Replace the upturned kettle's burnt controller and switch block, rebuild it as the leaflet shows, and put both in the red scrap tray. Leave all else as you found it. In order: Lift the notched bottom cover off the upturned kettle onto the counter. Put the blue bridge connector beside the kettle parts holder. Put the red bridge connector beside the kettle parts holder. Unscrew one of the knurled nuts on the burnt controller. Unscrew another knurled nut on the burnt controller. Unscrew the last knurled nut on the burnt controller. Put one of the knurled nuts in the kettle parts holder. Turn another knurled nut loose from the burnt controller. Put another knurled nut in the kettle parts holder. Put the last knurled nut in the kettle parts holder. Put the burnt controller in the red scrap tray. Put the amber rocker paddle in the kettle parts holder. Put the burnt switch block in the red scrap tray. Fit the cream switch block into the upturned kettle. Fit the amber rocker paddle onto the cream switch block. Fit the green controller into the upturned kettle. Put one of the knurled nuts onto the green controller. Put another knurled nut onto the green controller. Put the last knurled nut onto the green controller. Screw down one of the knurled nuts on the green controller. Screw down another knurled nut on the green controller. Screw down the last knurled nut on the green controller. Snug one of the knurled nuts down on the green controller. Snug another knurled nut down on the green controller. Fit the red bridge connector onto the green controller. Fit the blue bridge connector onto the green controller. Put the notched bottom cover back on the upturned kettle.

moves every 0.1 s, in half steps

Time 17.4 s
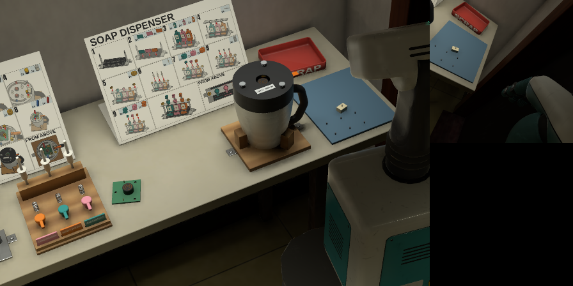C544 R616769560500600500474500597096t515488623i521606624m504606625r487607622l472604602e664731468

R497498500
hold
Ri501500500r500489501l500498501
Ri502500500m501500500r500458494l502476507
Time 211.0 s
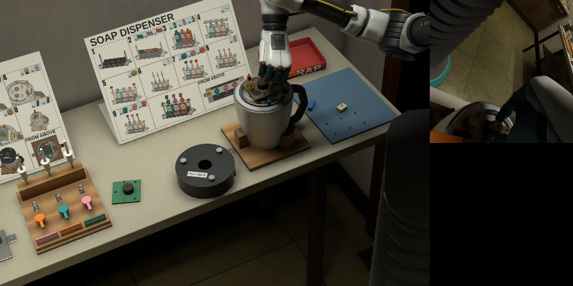C544 R509785593479598497515500401004t516534624i516561625m507545562r490542556l478542551e585755594

R500498494500504500500t499510497i501491497r500501500
R500496494500514500500t500504499i501497499
R500496494500548500500t500499500i500501500r500499500
R501494493501584499500t500498500i500503500r500499500
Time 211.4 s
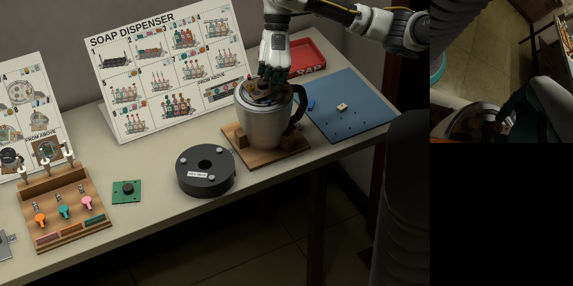C544 R509785592479598500501500400006t516533624i516561625m507545562r490542556l478542551e590753597

R501494493500600500500t500498500
R500494492499600501500
R499496493500594503500
R496498493500592503500t500499500m500500501
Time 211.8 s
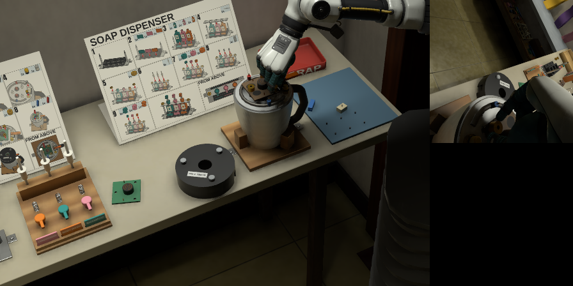C544 R510784592485598514437501422009t516531624i516564625m507545562r490542556l478542551e609746603

R493498493501594501500t500498500m500499504r500499502l500499501
R491498494501594501500t499504500i500498501m500499512r500499510l501497509
R494500497501592501500t499504500
R496502499501590501500i500497500r500500507
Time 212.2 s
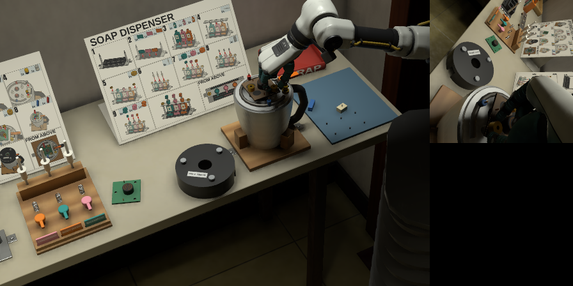C544 R509784592495598520403500476006t515532624i516563626m507543572r490540564l479539558e610763588

R496502499501572499500
R497502497t501507498i501493498m500500498r500500499l500500499
R501500499503490497500t502513496i502489496m500500497r500500497l501500497
R503500500501448499500t503515495i502488496m500500497
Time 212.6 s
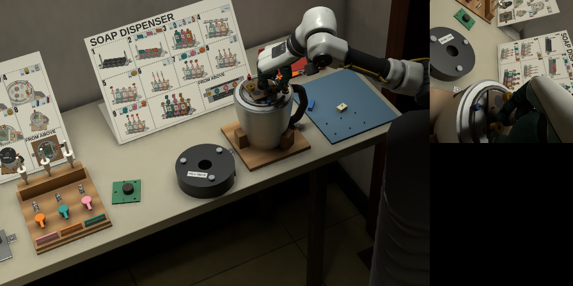C544 R509785592501598521400500503004t515533624i516561625m507544573r490540565l479539559e604772574

R504498501500422500500t502513496i501490497m500500497r500500497l501500497
R504498499500410500500t501514496i501489497m500500497r500500497l501500497
R503500497500406500500i502487496m500500497
R501500499499406499500t499512496m500500497r500500497l500500498
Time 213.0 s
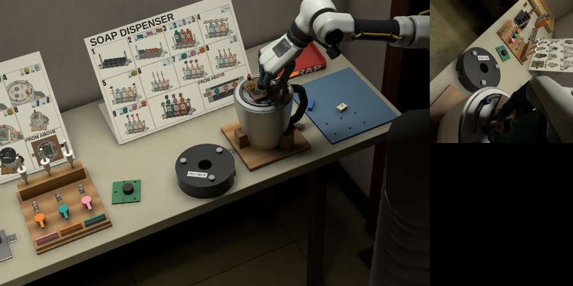C544 R510785592489598519415501447003t516535624i515562625m507544569r490540561l480539555e612752598

R500498500499406499500m500500497r500501497l500500498
R500498500499406499500
R500498500497404500500m500500497r500501497l500501498
R499498501497398500500
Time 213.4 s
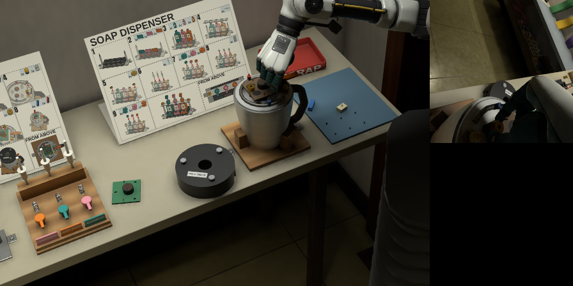C544 R510785592481598508466501406003t516534624i516561625m507544566r490541558l479539553e601749601

R499498501500398500500t500511497i502490497
R499498499500430500500t500504499i501496499m500500501r500500501l500500501
R499496496501480499500t500499500i500501500l500499501
R501494496501538499500t499497500i499503500
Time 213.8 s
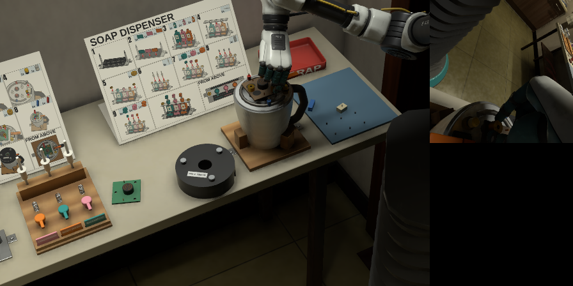C544 R509785592479598497512500401005t517533625i516561625m507544565r490541558l478540553e587754595

R503494494501582499500t499497500i499504500m500500501
R503494494500602500500
R501494493500600500500t500498500
R497496492499598501500m500499503r500499504l501500502
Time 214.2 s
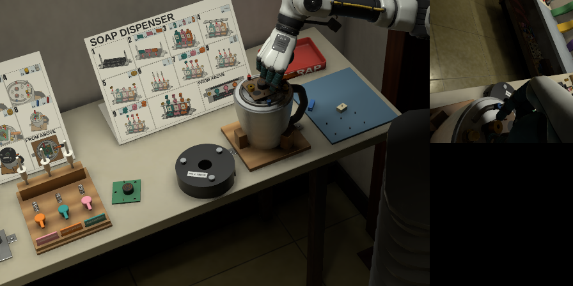C544 R510784592483598511452501412010t516530625i515565625m507544566r490541558l478539553e605747602

R494496492500594503500m500499505
R493496493500594503500m499500505r500500504l500501504
R494498494501594501500t499505500i500496500m499500506r500500505l500500505
R493500496501594501500
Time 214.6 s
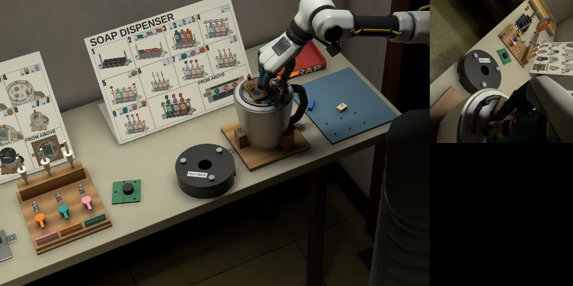C544 R510784592492598519409500459009t516530625i515565625m506543572r490540563l479539557e612755595

R494502497501592501500i500495500
R494500497501576499500t500502499i500497499
R499500496501540499500t501507497i501493497m500500498r500500498l500500499
R500500500501498499500t502513496i502489496m500500497r500500497l501500497
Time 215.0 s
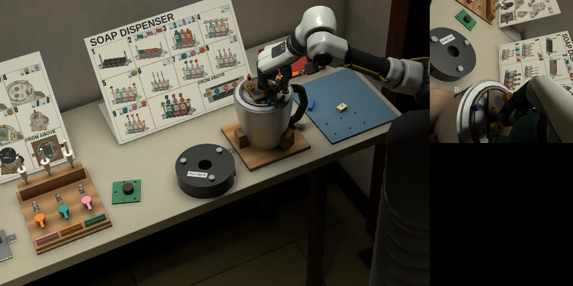C544 R509785591502598520400500506005t514532624i516561625m506543574r490540566l479539559e602774572

R504498501503454500500t503514495i502489496
R504496501503424500500t502512496i501491497m500500497r500500497l501501497
R504498499500410500500t501513496i501490497m500500497r500500497l501500497
R504498499497406500500i502488496m500500497
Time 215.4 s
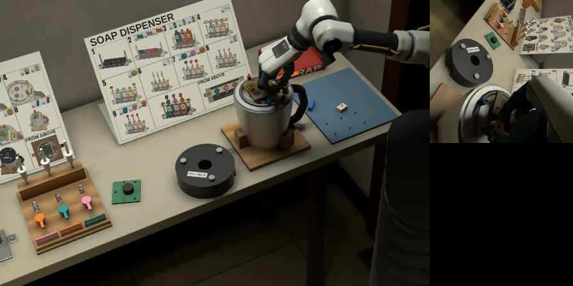C544 R509785592493598520407501463003t517535623i515561625m506544571r491540562l479539555e611758592

R503498500497406500500t499511497m500500497r500500497l500500498
R500496500500416500500t499507498i501491497m500500499r500500499
R499494499499448501500t500501500i500498500m500500501r500500501l500500501
Rt501499500i500502500m500500502
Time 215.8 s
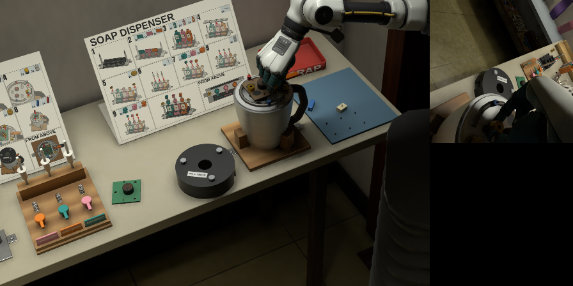C544 R510785592483598513440501420004t516534624i515561625m506544569r491540560l479539554e609747603

R500496497500496500500t500499499
R499496496
Ri500501500
hold
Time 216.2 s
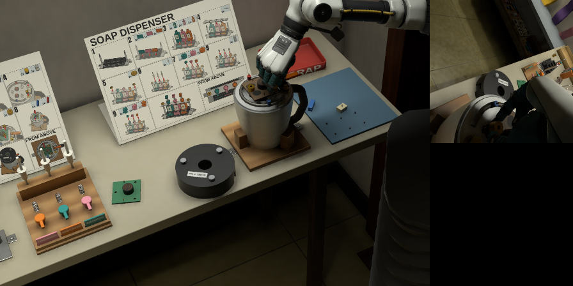C544 R510784592483598513441501419007t517532623i516563625m506544570r491540561l479539555e608747603

Ri499500500
Rt500501500
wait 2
R497498497
Rt500501500
hold
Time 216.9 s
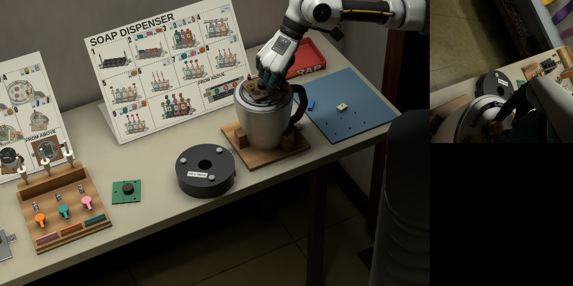C544 R509785592483598513441500419007t517531624i515563625m506544570r491540561l479539555e608747602

Rt500502500
hold
R500486497499502499500
R499470499497506497500
R496460499493518493500
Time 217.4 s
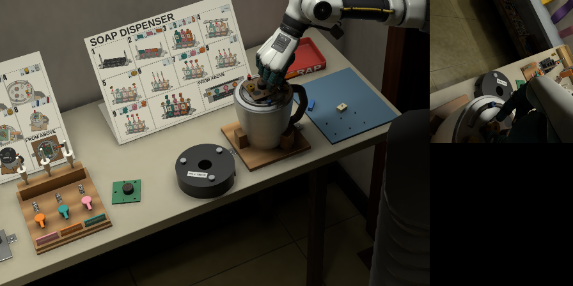C544 R509782592484598512440500420006t517533624i515563625m506544570r491540561l479539555e608745604

R496460499487530487500t499499500i500501500m500500501r500500502l500500501
R497470500489528489500t499497500m500500502l500500502
R499486499494514494500t499496501r499501503
Rt499497501i500501501m500500502r499500502l500500502
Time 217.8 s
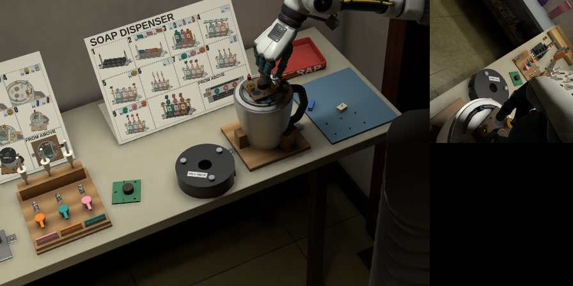C544 R509777592492599508427500431008t516531624i515564625m506544572r491540563l479539557e607742606

Rm500500502r500500502l500500502
R500498497500500500500t499499500r500500502
Ri500501500l500500501
Rt499493501i500508501m499500507
Rt499480502i500522501m498508527
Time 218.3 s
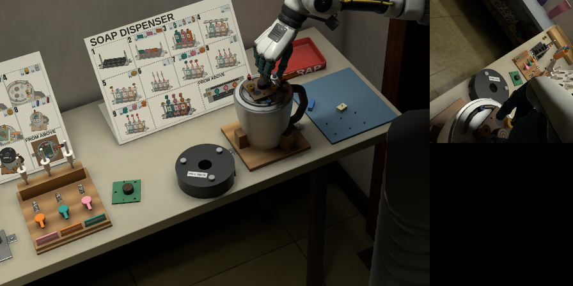C544 R509777592492599507427499431013t515527625i515567626m506543575r490540566l479539559e607742606

Rt500468500i506533500m498533546
Rt501467497i505529498m498555542l500500501
R499496499t501477497i506520497m499553525
Ri504509498m503534506
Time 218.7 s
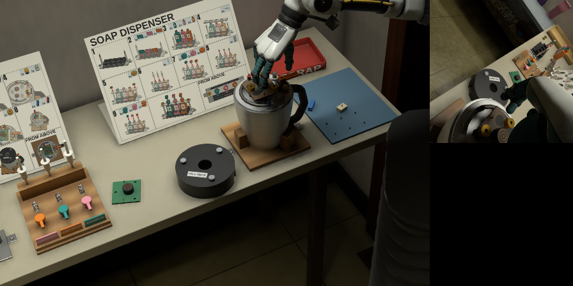C544 R509777592492599507427499431090t515492624i521602625m504592626r490540566l478539560e607742606

Rt500496499m503514500
Rm502505499
R500498497499504499500t500512501i501492501m501493499
R497502497493518493500t500516502i501487501m500489500
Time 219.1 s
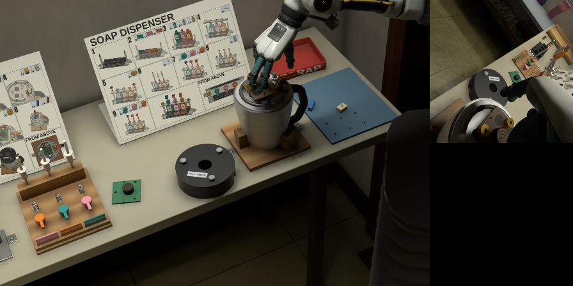C544 R509777592493599507427499432096t515490624i523603625m506604625r490540566l478539560e607742606

R496506499489528489500t500515501m500488500
R496514499490526490500t500512500m500488500
R497516500493518493500t500510500i500494499m500488500
Rt500513500i500490500m500488500
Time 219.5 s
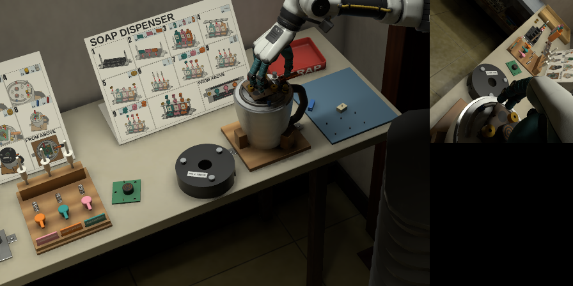C544 R509780592500600501417500445066t515509625i524590626m506588625r490540566l478539560e606746603

Rt500512500i500489500m500488500
Rt500510500i500489500m500488500
Rt500509500i500489500m500488500
Rt500508500i500487500m500490500
